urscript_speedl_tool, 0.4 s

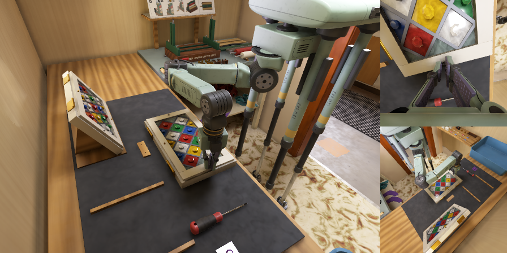R 81 553 506, 1 100 1, 98 -1 21, 8. Base. Camera 622, 2 61 79, 100 -3 0

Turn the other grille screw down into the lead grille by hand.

speedl(in_tool([0.001, -0.003, 0.000, 0.02, -0.01, 0.65]), a=5)
rq_move(255)
set_base([0.000, 0.000, 0.000])
